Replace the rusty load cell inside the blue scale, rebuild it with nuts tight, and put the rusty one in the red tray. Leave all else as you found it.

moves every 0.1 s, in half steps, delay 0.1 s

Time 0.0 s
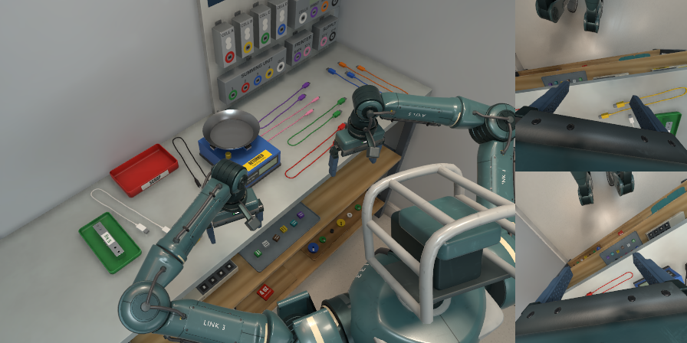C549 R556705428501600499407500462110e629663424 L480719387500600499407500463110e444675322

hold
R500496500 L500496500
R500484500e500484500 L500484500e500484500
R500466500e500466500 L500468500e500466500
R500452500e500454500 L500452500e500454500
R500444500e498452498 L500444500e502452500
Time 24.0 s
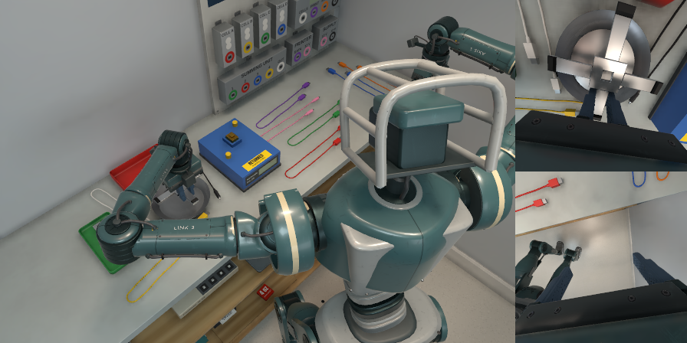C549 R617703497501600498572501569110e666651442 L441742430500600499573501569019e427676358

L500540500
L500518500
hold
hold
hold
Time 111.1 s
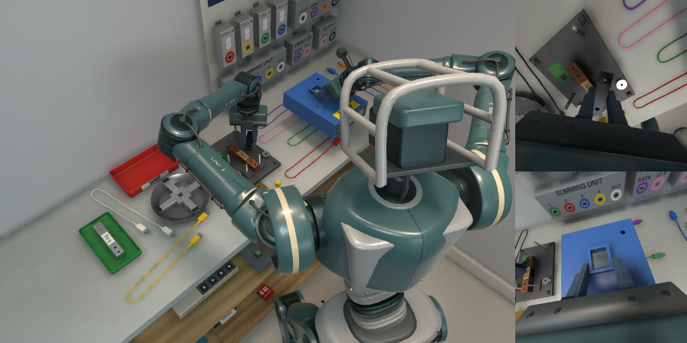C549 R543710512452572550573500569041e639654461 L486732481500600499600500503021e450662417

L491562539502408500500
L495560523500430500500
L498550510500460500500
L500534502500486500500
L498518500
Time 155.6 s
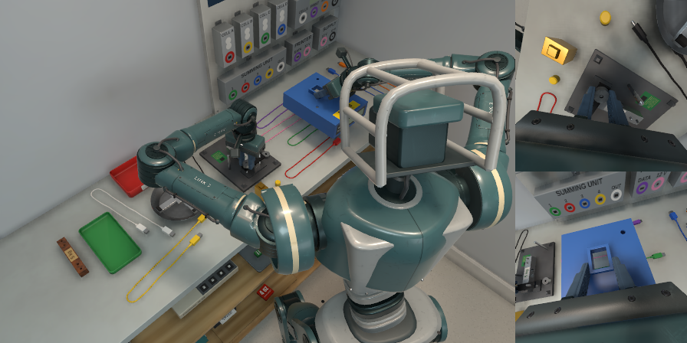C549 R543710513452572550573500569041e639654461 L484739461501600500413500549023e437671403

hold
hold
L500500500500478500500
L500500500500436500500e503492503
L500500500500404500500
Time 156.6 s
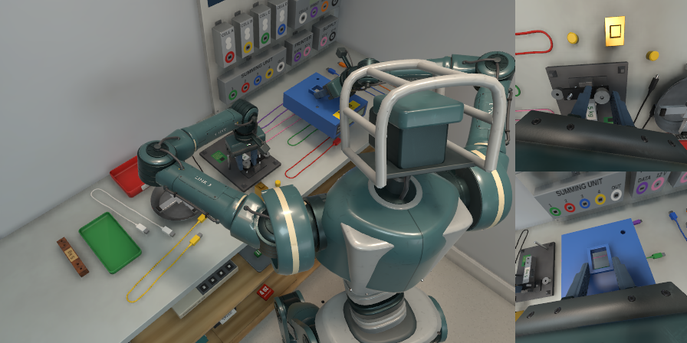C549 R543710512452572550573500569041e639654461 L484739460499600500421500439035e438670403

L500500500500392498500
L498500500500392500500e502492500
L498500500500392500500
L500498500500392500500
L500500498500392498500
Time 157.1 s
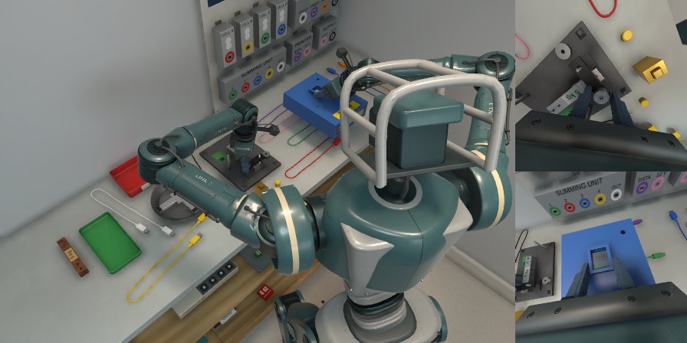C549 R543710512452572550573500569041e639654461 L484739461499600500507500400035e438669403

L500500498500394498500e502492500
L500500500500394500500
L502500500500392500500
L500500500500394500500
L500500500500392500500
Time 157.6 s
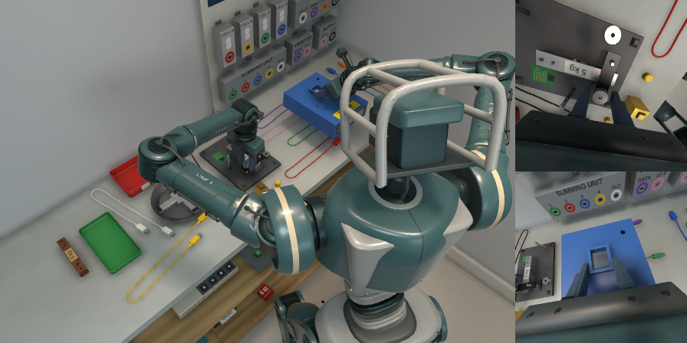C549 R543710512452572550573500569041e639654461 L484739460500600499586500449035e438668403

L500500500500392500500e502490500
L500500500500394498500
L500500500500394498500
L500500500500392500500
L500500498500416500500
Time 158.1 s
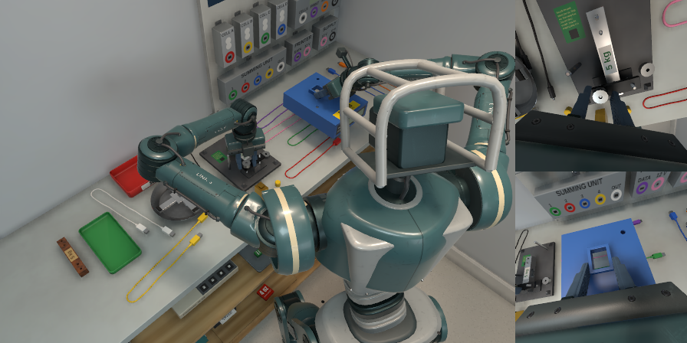C549 R543710512452572550573500569041e639654461 L484739460501600499594500535035e438667403

L500498500500458500500
L500498500
hold
hold
L500500500500500500465
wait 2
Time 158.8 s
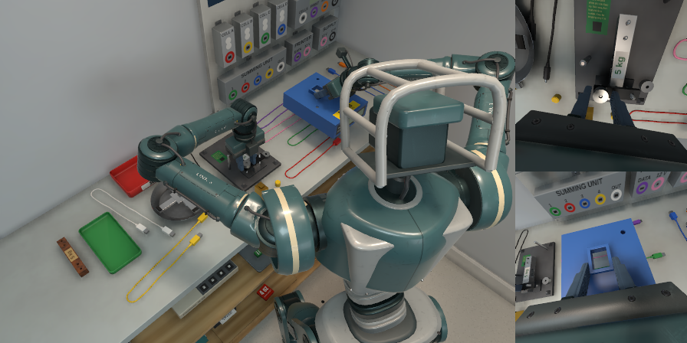C549 R543710512452572550573500569041e639654461 L484739460501600499580500560030e438667403

hold
L502500500
hold
L502500500500526500500
L502500500502570500500e500498500
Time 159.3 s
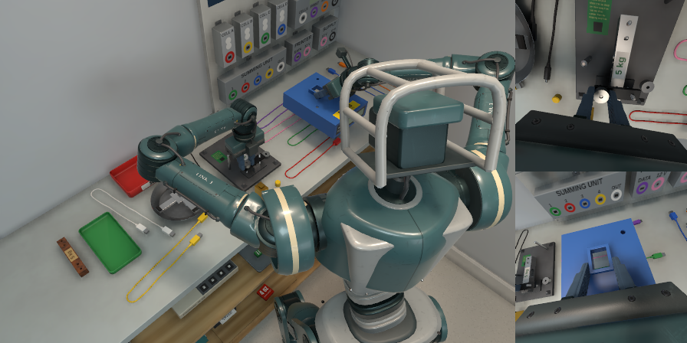C549 R543710512452572550573500569041e639654461 L484739460500600499581500559025e438667403

L502500500502602500500
L502500500500614500500
L502500500500616500500
L502500500500616500500e500500500
L502500500500616500500
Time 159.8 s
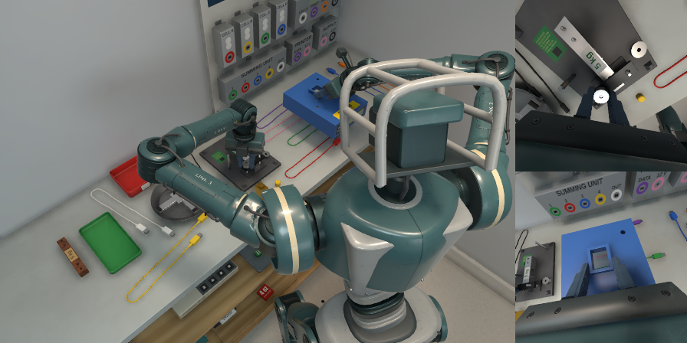C549 R543710512452572550573500569041e639654461 L484739460500600499595500470025e438668403

L504500501500614498500
L504500501500616498500
L504500501500616498500
L504500501500616498500e500500500
L504500499500616498500
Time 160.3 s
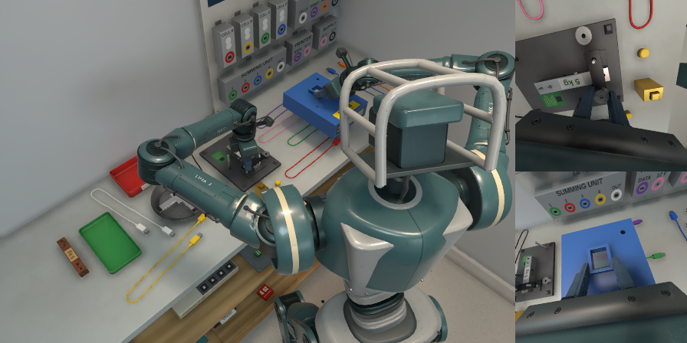C549 R543710512452572550573500569041e639654461 L484739460500600499523499403025e438669403

L504500499500616498500
L504500499500614498500
L504500499500614498500
L504500499500616498500e500500500
L504500499500616498500
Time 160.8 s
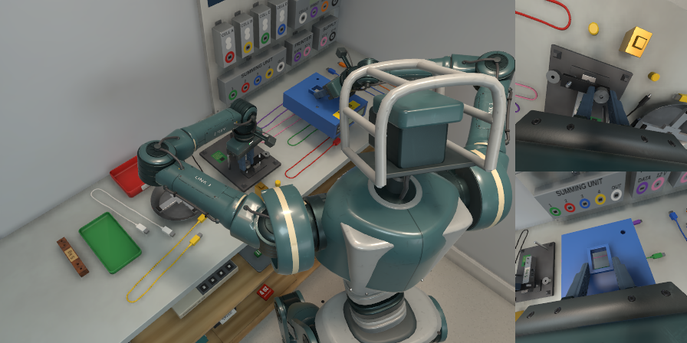C549 R543710512452572550573500569041e639654461 L484739461500600499421499438025e438670403

L504500499500616498500
L502500498500590498500
L502500498500548498500
hold
hold
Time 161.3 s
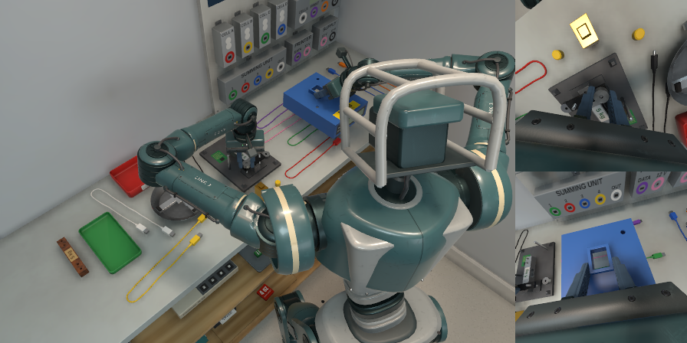C549 R543710512452572550573500569041e639654461 L484739461500600499400500496025e438671403

L502500498500500498510
hold
hold
hold
L500496500500498500500
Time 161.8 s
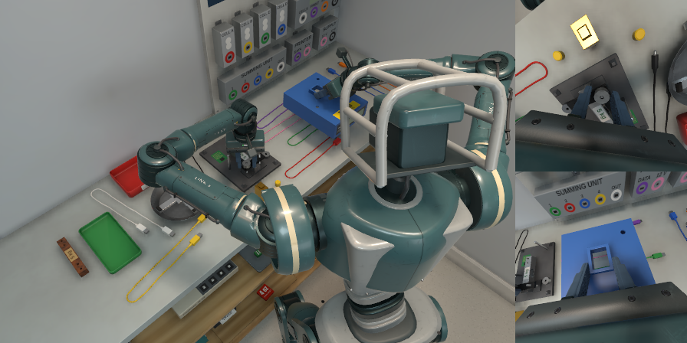C549 R543710512452572550573500569041e639654461 L484739460501600499400501496035e437671403

L500474500500494500500
L503454503500482500500
L510456510500446500500e508476508
L520468523500410500500e520472523
L526486532500392500500
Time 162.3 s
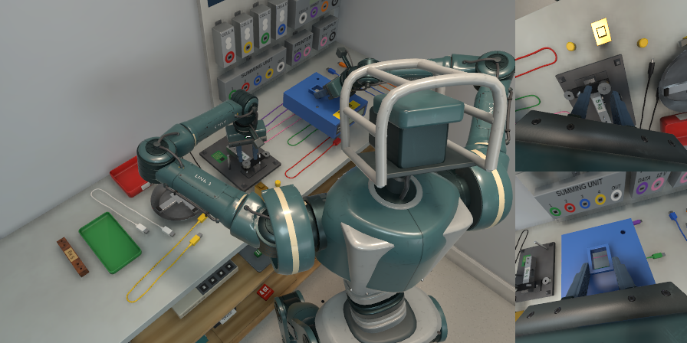C549 R543710512452572551573500569041e639654461 L485731462501600499405500469035e438668403

L531498537500386500500
L531508535500384500500
L529514535500384500500
L527518535500386500500e533494536
L528520533500386500500
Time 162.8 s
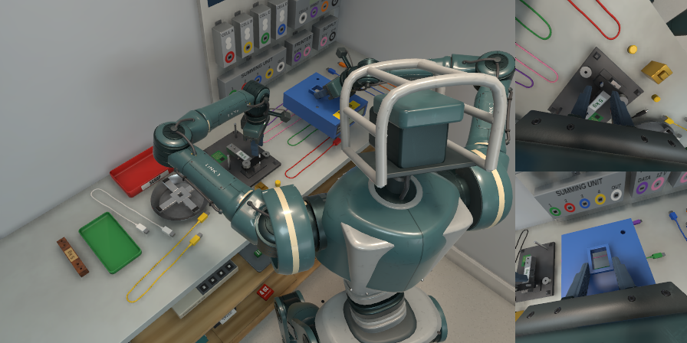C549 R543710512452572550573500569041e639654461 L493732471500600499478499403035e446666413

L528522531502388500500
L523528526500394500500
L515526518500416498500
L508522510500442500500
L502514502502472500500
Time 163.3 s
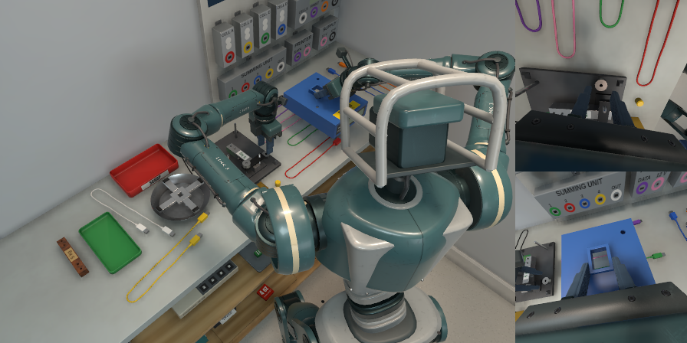C549 R543710512452572550573500569041e639654461 L499739478500600499565499424035e453667421

hold
hold
L500500500500500500500
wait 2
L500518498
L500536498498500500500
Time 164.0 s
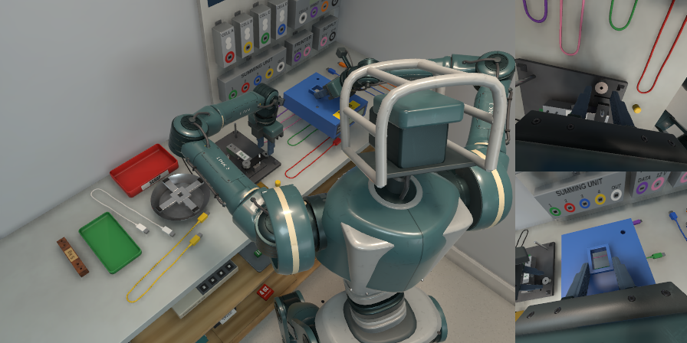C549 R543710512452572550573500569041e639654461 L499740478500600499568500427035e453667421

L500540498
L500530500e505506505
L500516500e503500503
L500506500
hold
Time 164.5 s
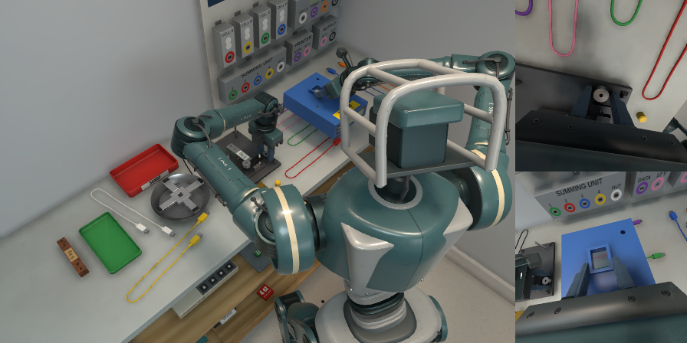C549 R543710512452572550573500569041e639654461 L499748478500600499568499427035e454670423

hold
hold
L500500498500500500465
hold
hold
hold
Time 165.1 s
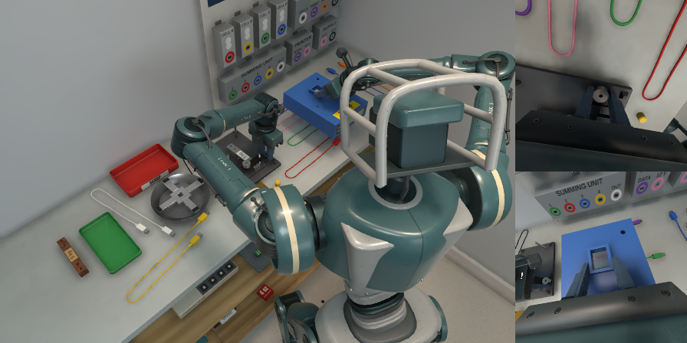C549 R543710512452572550573500569041e639654461 L499748478500600499568499427024e454670423

hold
hold
L500488500500496500500
L500466500500488500500
L498454498502462500500
L497458495502424500500
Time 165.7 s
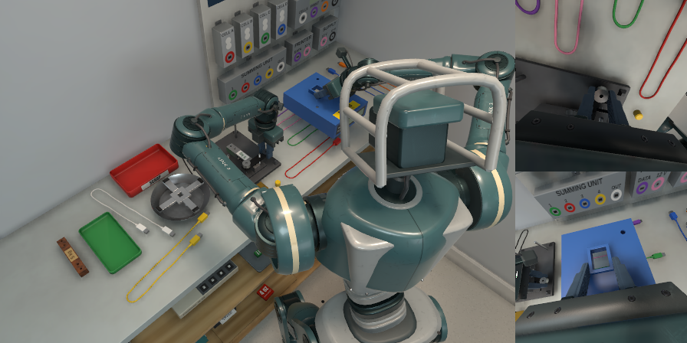C549 R543710512452572550573500569041e639654461 L499744478500600499573499432023e454669422

L495470493500398500500
L498474491500388500500e498474491
L496474489500388500500e498470489
L496474489500388500500e498472489
L494476489500390500500e496476489
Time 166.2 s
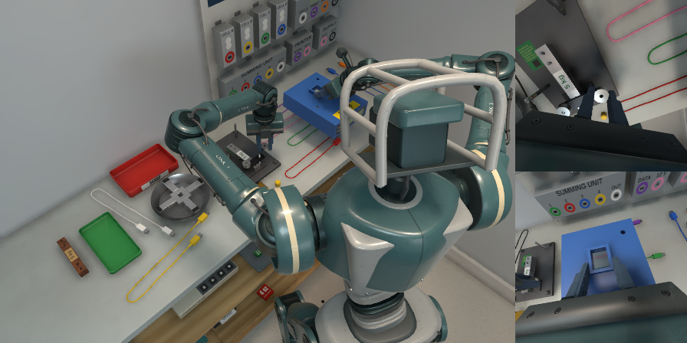C549 R543710512452572550573500569041e639654461 L498736476500600500598500518023e453662419

L495476487500390500500e497474487
L493476486500388500500e495474485
L495476485498388500500e497474485
L493482484498390500500e499476487
L493492484498390500500e497480487
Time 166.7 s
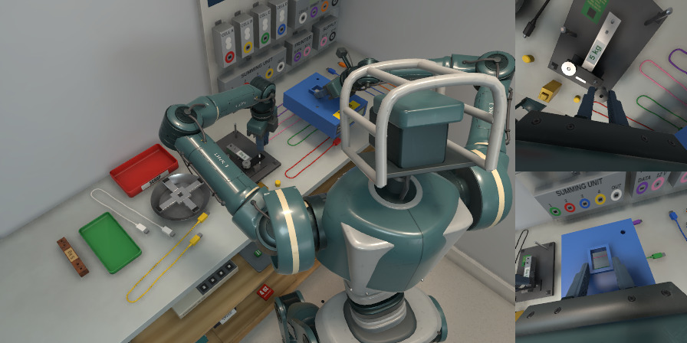C549 R543710512452572550573500569041e639654461 L496730472500600499537501593023e452655416

L493502486500406500500e496486489
L496508491500432500500e499494496
L499508496500460500500e502496500
L500506500500482500500
hold
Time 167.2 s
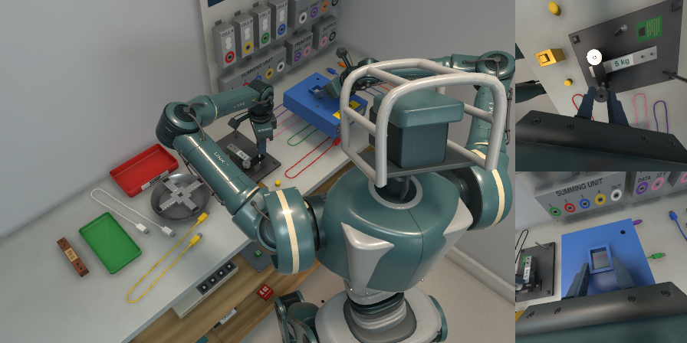C549 R543710512452572550573500569041e639654461 L495731470500600499474501596023e451652414

L502504502
hold
hold
hold
L494510499
L490520500
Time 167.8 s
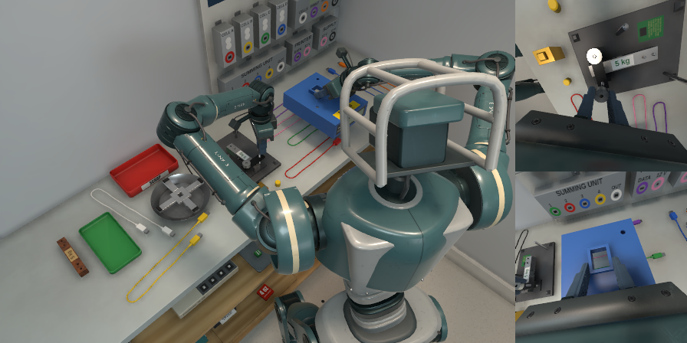C549 R543710512452572550573500569041e639654461 L495731470500600499473501596023e452652414

L492526500
L498526502
L500526500
L500520500
L500512498
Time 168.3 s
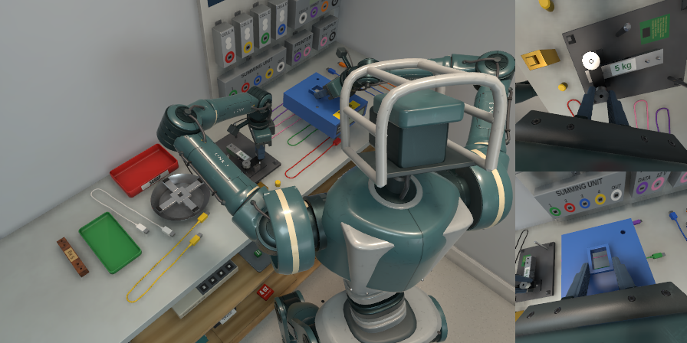C549 R543710512452572550573500569041e639654461 L494738470500600499473501596023e451656415

hold
hold
L500504500500544500500
L500504500500586500500
L498504500500606500500
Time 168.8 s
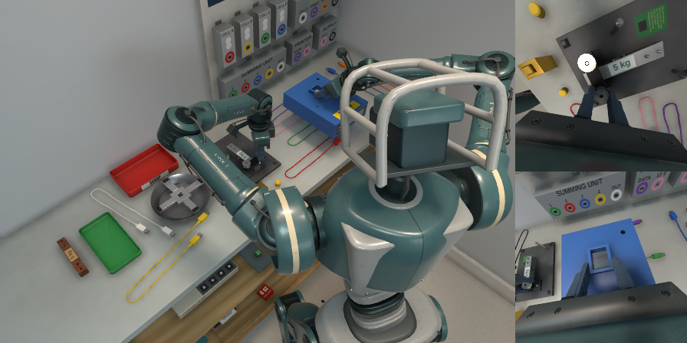C549 R543710512452572550573500569041e639654461 L494739470500600499503501600023e450657415

L498504500500608500500
L500504502500610500500e494512499
L500504502500608500500
L500504502500608500500
L500504502500608500500
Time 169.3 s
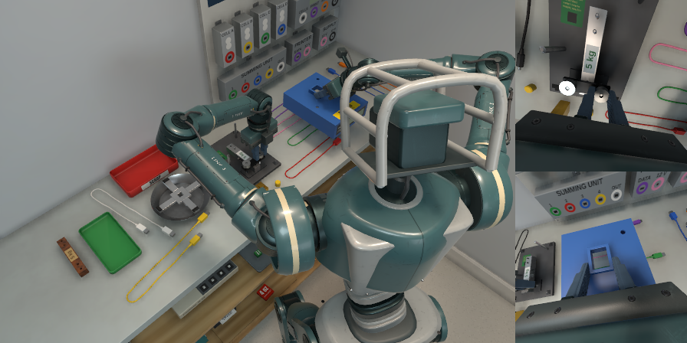C549 R543710512452572550573500569041e639654461 L494739470500600499579501561023e449660415

L500504502500608500500e496510499
L500504502500608500500
L502504502500608500500
L502502502500608500500
L502502502500610500500e500508502
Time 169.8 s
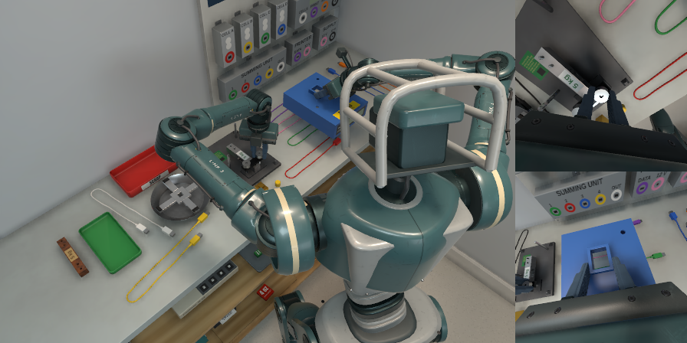C549 R543710512452572550573500569041e639654461 L494739470500600499592500460023e447664415

L502502502500610500500
L503502503500608500500
L503502503500608500500
L504502501500610500500e498506500
L504502501500610500500
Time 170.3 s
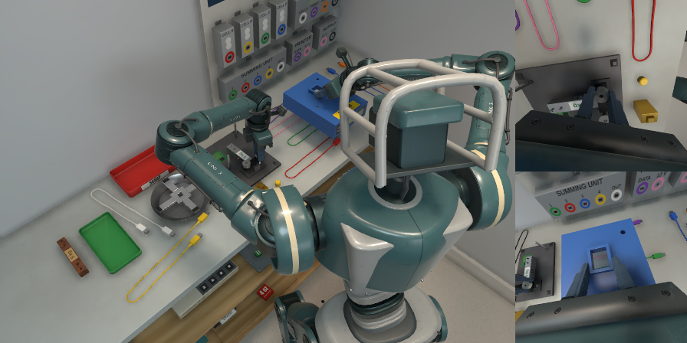C549 R543710512452572550573500569041e639654461 L493739470500600499528499404023e447666414

L504502501500608500500
L504502501500610500500
L504502499500608500500e498506500
L504502499500610500500
L504502499500608500500
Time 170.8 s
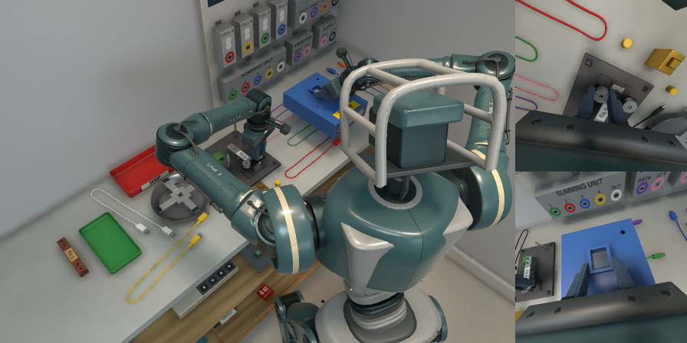C549 R543710512452572550573500569041e639654461 L494739470500600499436499423023e446668414

L502502498500610500500e500502500
L502502498500610500500
L502500498500610500500
L502500498500610500500
L500500498500602500500
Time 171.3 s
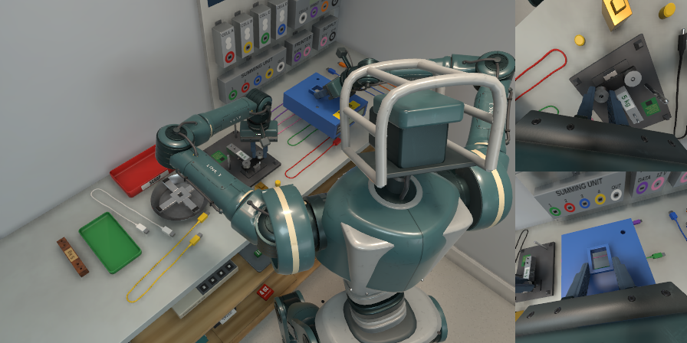C549 R543710512452572550573500569041e639654461 L494739470500600499401500511023e446669414

L500500498500564500500
L500500498500524500500
hold
hold
L500500498500500500512
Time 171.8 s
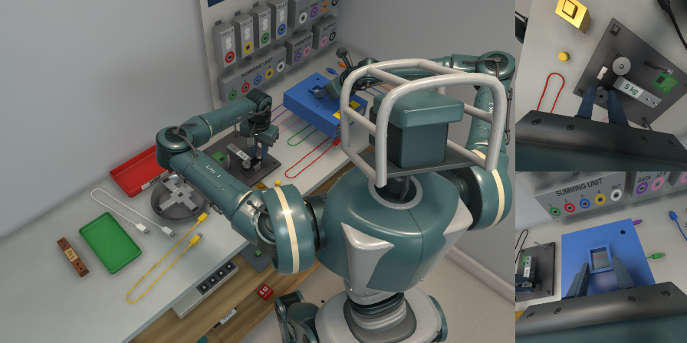C549 R543710512452572550573500569041e639654461 L494739470500600500412500548023e446670414

hold
hold
hold
L500500500500492500500
L500500500500452500500e502490500
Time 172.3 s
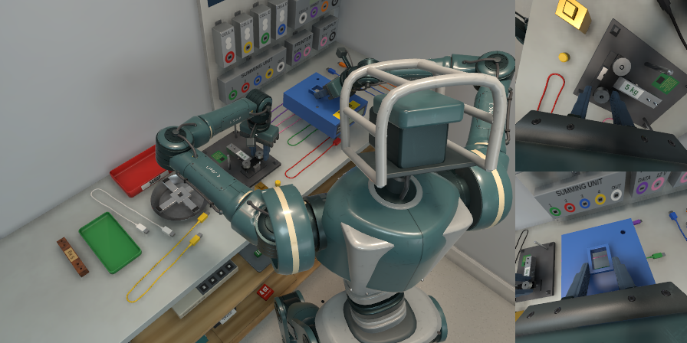C549 R543710512452572550573500569041e639654461 L494739470500600499411500546035e446670414

L500500500500410500500
L500500500500390500500
L500500500500388498500
L500500500500386498500
L500500500500386500500e504486501
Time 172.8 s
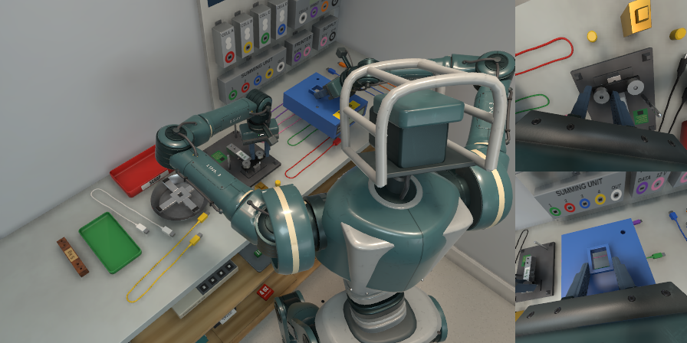C549 R543710512452572550573500569041e639654461 L494739470500600500410500456035e446669414

L500500500500386500500
L500498500500386500500
L500500498500386500500
L500500500500386500500
L500500500500384500500e504488501
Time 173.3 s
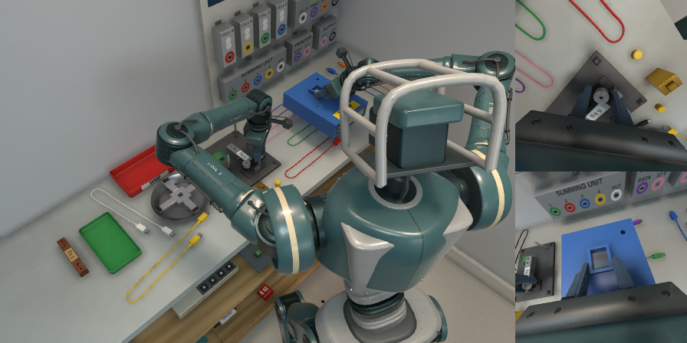C549 R543710512452572550573500569041e639654461 L494739470500600500481499402035e447667414

L500500500500386500500
L500498500500386500500
L500500500500386500500
L500500500500386500500e504488501
L500500498500386500500
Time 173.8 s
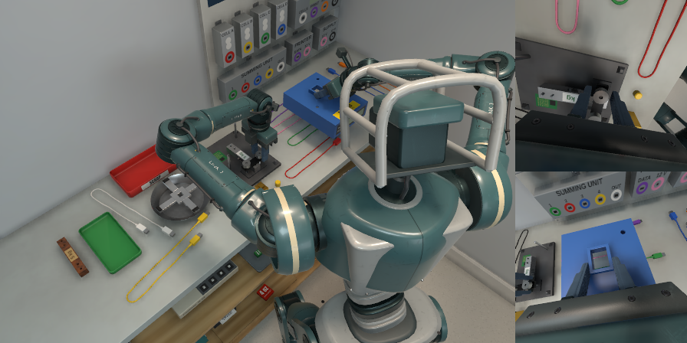C549 R543710512452572550573500569041e639654461 L494739470500600499582500443035e448664415

L500498500500386500500
L500500500500386500500
L500500500500386500500e502488498
L500500498500384500500
L500500500500384500500e506480499
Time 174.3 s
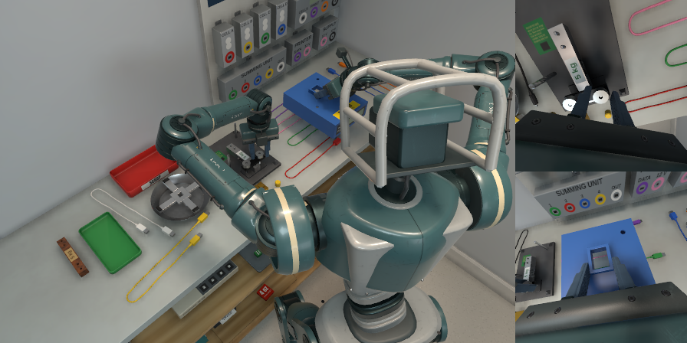C549 R543710512452572550573500569041e639654461 L494739470500600499595500532035e448662415

L500500500500386500500
L500498500500386500500
L500500498500386500500
L500500500500386500500
L502500500500394500500
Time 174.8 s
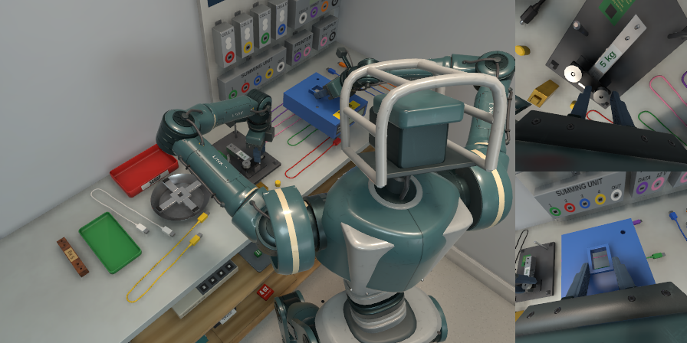C549 R543710512452572550573500569041e639654461 L494739470500600499520501598035e450658415

L500500500500432500500
L498500500500474500500
Le502492498
hold
hold
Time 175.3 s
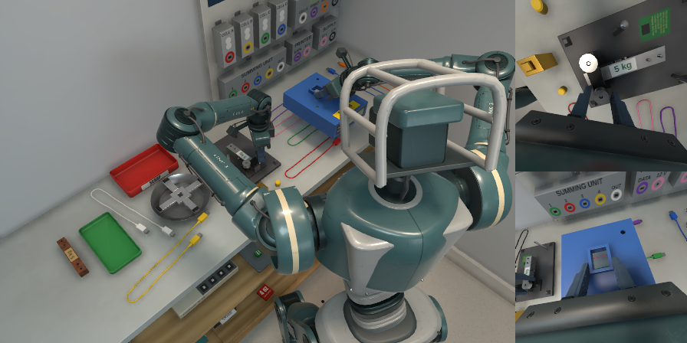C549 R543710512452572550573500569041e639654461 L494739470500600499479501598035e451656415

L500500498500500500465
hold
L500500500
hold
L500500500500508500500
